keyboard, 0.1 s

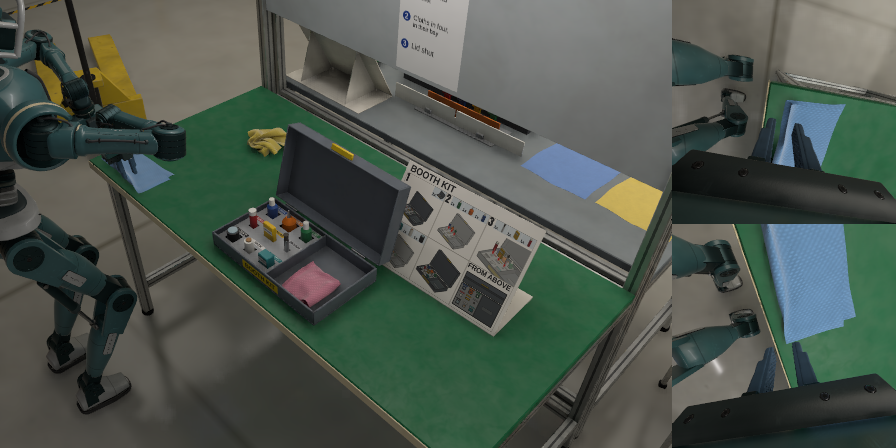R -635 1214 1662, 6 100 7, 75 -9 66, 24. L -781 1217 1827, 7 100 7, 73 -10 67, 24. Base. Camera 2094, 1 65 76, 100 -1 0

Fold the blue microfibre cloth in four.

R> d2 r4 w2 L> d1 r4 w2 j1
